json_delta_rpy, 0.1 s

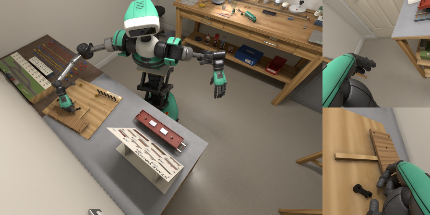R 596 -438 865, 1 0 -100, 74 67 1, 13, tips 17 27 106, 18 67 108, 6 44 74, -10 40 66, -21 39 59. L 240 539 1029, 0 0 -100, -90 -43 0, 96, tips 15 12 123, 21 -106 124, 4 -106 125, -13 -107 122, -28 -104 102. Base. Camera 954 466 1826, -50 -22 -84, -33 94 -5

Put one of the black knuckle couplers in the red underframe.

{"right": {"position": {"x": -0.7, "y": 0.2, "z": -6.7}, "grip": 0.14}}
